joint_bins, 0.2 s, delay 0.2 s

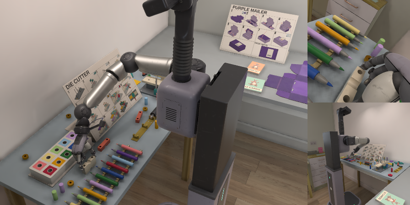R joints 89 2 65 83 -46 -36 -30, 346 211 36, -38 0 -93, 0 100 0, 47, tips 13 -2 104, 13 79 105, 5 36 62, -8 34 55. Torso joints 763. Base. Camera -322 901 1007, 38 -71 -59, -88 -47 0

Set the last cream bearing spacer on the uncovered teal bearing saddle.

128 128 128 128 128 128 128 94 128 130 127 128 126 127 128 128 125 128 128 126 128 128 128 128
